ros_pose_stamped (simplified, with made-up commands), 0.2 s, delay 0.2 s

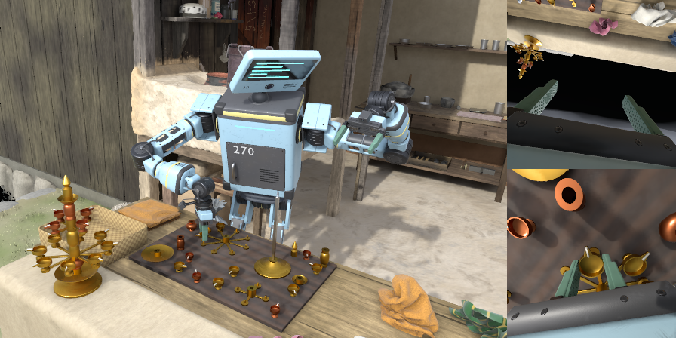R 374 -131 65, 0 1 -100, -83 -56 0, 37. L 464 408 536, 74 -34 -57, 42 91 -1, 110. Base. Camera 1765 412 900, -91 -23 -34, -26 96 5
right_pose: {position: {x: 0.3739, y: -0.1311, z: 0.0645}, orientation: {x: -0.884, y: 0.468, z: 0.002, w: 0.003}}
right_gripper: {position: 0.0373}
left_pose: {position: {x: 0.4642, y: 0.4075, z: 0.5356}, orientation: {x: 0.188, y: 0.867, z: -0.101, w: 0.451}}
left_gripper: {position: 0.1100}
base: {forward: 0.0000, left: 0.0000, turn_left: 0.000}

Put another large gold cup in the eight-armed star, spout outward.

right_pose: {position: {x: 0.3698, y: -0.1332, z: 0.0615}, orientation: {x: -0.883, y: 0.469, z: 0.002, w: -0.002}}
right_gripper: {position: 0.0000}
left_pose: {position: {x: 0.4645, y: 0.4078, z: 0.5356}, orientation: {x: 0.188, y: 0.867, z: -0.101, w: 0.451}}
base: {forward: -0.0001, left: 0.0001, turn_left: 0.000}
